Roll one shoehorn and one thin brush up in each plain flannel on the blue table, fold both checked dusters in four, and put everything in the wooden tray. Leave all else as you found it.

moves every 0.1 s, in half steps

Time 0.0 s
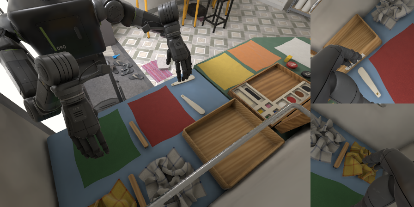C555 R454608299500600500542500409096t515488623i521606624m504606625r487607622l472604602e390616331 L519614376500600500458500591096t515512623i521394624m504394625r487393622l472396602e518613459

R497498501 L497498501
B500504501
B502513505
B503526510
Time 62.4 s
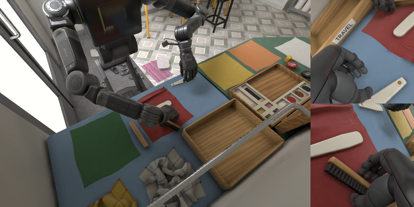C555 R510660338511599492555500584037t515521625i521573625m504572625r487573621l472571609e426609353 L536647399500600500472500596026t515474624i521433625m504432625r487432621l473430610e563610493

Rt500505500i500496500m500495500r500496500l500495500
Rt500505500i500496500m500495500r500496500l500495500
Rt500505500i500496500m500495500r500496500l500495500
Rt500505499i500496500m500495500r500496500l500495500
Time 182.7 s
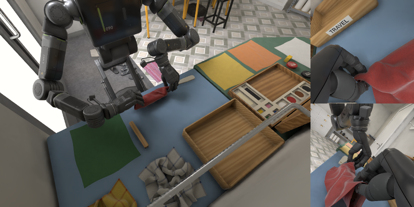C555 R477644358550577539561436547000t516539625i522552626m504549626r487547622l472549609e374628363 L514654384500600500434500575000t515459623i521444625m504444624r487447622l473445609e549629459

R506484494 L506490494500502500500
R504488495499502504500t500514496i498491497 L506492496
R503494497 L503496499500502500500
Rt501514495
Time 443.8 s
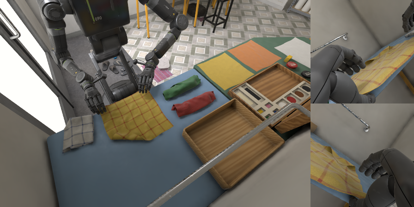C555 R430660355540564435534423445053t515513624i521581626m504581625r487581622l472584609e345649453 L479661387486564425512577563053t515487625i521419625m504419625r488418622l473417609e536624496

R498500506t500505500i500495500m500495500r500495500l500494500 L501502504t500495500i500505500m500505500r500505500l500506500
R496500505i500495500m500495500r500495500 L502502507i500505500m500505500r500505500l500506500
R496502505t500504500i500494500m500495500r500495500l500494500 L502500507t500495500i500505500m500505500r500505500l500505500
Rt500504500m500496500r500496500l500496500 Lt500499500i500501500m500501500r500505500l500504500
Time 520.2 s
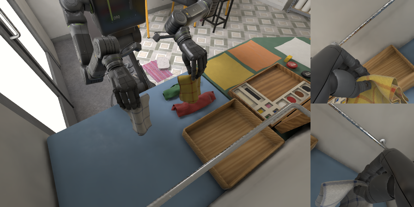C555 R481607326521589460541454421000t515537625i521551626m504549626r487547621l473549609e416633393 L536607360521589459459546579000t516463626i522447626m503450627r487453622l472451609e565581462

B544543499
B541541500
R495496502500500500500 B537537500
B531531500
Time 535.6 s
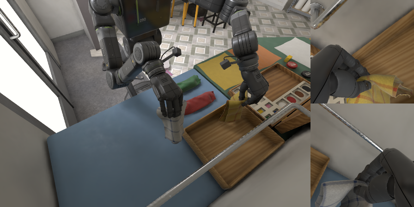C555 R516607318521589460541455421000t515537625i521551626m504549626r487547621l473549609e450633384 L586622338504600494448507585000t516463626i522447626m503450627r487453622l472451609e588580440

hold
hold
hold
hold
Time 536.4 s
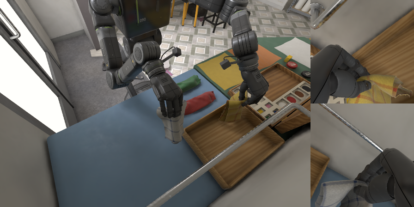C555 R516607318521589460541455421000t515537625i521551626m504549626r487547621l473549609e450633384 L586622338504600494448507585000t516463626i522447626m503450627r487453622l472451609e588580440

hold
hold
hold
hold
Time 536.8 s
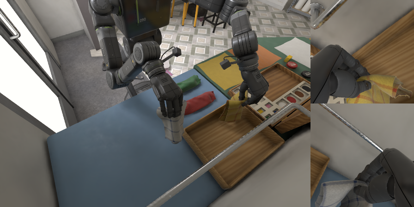C555 R516607318521589460541455421000t515537625i521551626m504549626r487547621l473549609e450633384 L586622338504600494448507585000t516463626i522447626m503450627r487453622l472451609e588580440

hold
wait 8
R500498506 L498496506 B502499500
R498498512 L499496510 B504498500
R497498514 L499498515 B506498500
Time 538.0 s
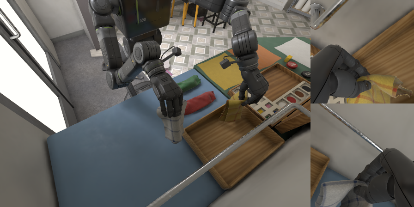C555 R516607318521589460541454421000t515537625i521551626m504549626r487547621l473549609e450633384 L586622338504600494448507585000t516463626i522447626m503450627r487453622l472451609e589580440

R496498518 L498500518 B507497500
R497496522 L497498522 B509496501
R495496526 L495498526 B511495501
R495498528 L495498528 B512495500
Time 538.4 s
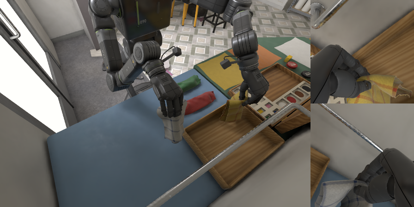C555 R516607318521589460541454421000t515537625i521551626m504549626r487547621l473549609e451634381 L587622338504600494448507585000t516463626i522447626m503450627r487453622l472451609e593580439

R494500530 L494498530 B513495500
R493498533 L495496534 B514494501
R495496534 L495496534 B514494501
R495498534 L493498532 B514494501
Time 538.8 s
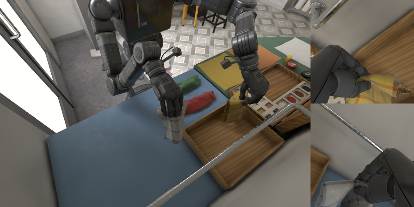C555 R516607318521589460541454421000t515537625i521551626m504549626r487547621l473549609e451637377 L587622338504600494448507585000t516463626i522447626m503450627r487453622l472451609e598581438

R493498533 L493498532 B514494500
R493498532 L495498532 B513494500
R494498530 L494496530 B513495500
R495498526 L493496525 B511496501
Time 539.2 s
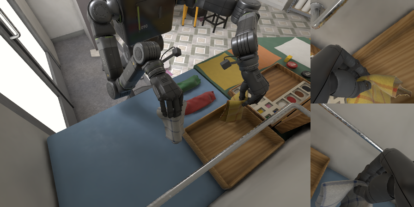C555 R516607318521589460541454421000t515537625i521551626m504549626r487547621l473549609e452638373 L587622338504600494448507585000t516463626i522447626m503450627r487453622l472451609e602581436

R497496522 L496498524 B510496501
R497496522 L497498522e510494514 B508496501
R497496516 L497498516 B506497500
R496498511 L497496509 B504498500
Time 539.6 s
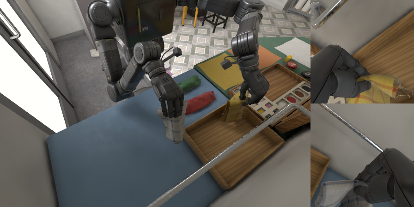C555 R516607318521589460541455421000t515537625i521551626m504549626r487547621l473549609e453639369 L587622338504600494447507585000t516463626i522447626m503450627r487453622l472451609e604581435

L497496508
hold
hold
R499498502
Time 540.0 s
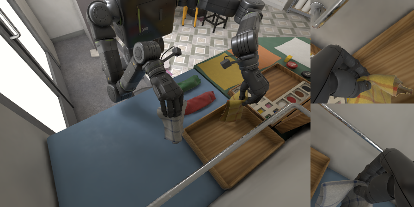C555 R516607318521589460541455421000t515537625i521551626m504549626r487547621l473549609e453639369 L587622339504600494448507585000t516463626i522447626m503450627r487453622l472451609e605581435

hold
hold
hold
hold
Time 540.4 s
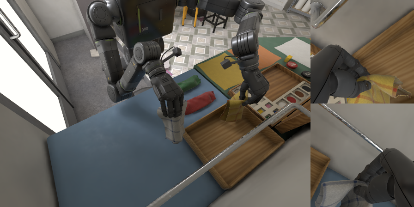C555 R516607318521589460541455421000t515537625i521551626m504549626r487547621l473549609e453639369 L587622338504600494448507585000t516463626i522447626m503450627r487453622l472451609e605581435

hold
hold
hold
hold
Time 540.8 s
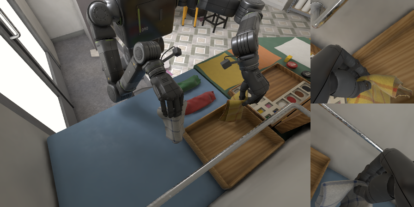C555 R516607318521589460541455421000t515537625i521551626m504549626r487547621l473549609e453639369 L587622339504600494448507585000t516463626i522447626m503450627r487453622l472451609e605581435

hold
hold
hold
hold
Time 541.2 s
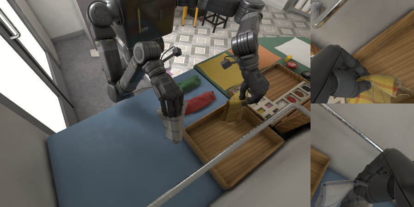C555 R516607318521589460541455421000t515537625i521551626m504549626r487547621l473549609e453639369 L587622339504600494448507585000t516463626i522447626m503450627r487453622l472451609e605581435

hold
hold
hold
L494484504
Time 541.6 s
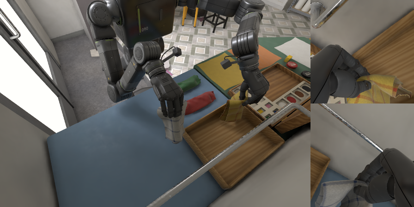C555 R516607318521589460541455421000t515537625i521551626m504549626r487547621l473549609e453639369 L587622339504600494448507585000t516463626i522447626m503450627r487453622l472451609e605581435

L490470509498500499500
L485458514
L482456517496500499500
L480458521
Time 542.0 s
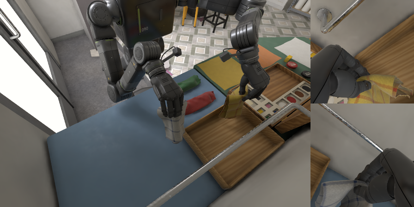C555 R516607318521589460541455421000t515537625i521551626m504549626r487547621l473549609e453639369 L584615341504600493448508585000t516463626i522447626m503450627r487453622l472451609e605578436

L481466525498502499500
L480478527499502497500
L480486529497500497500
L477494536
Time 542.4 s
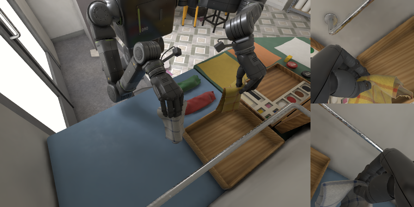C555 R516607318521589460541455421000t515537625i521551626m504549626r487547621l473549609e453639369 L580611346506599491448511585000t516463626i522447626m503450627r487453622l472451609e607576438

L474498546498500499500e510496520
L470500549e510496520
L471500547498500499500e509498518
L474502540498500499500
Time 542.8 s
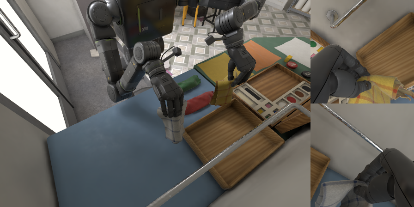C555 R516607318521589460541455421000t515537625i521551626m504549626r487547621l473549609e453639369 L575611355506599489448513585000t516463626i522447626m503450627r487453622l472451609e609576442

L481502531498500499500
L490508518499500497500
L496518507497500497500
L497530503
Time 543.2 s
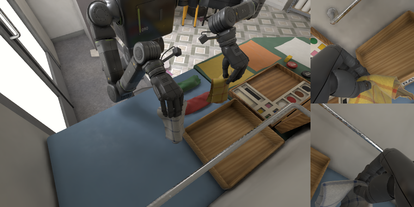C555 R516607318521589460541455421000t515537625i521551626m504549626r487547621l473549609e453639369 L572613359508599487448515584000t516463626i522447626m503450627r487453622l472451609e610578444

L497536501496500499500
L500532500
L499524502
L499512502498500499500
